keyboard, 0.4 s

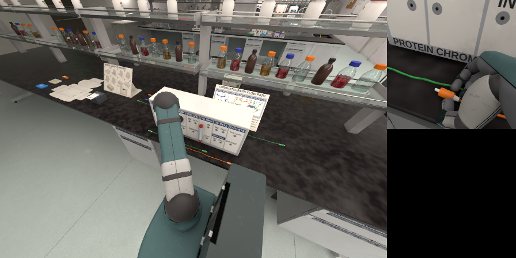R -193 789 639, -54 80 27, 43 -1 90, 6, tips 18 33 106, 18 65 107, 6 43 74. Base. Head -66 46. Camera 1595, 0 72 70, 100 0 0

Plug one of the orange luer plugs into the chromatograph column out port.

> x6 thumb 1 6 -4 index 2 -9 -4 middle 0 -1 -3
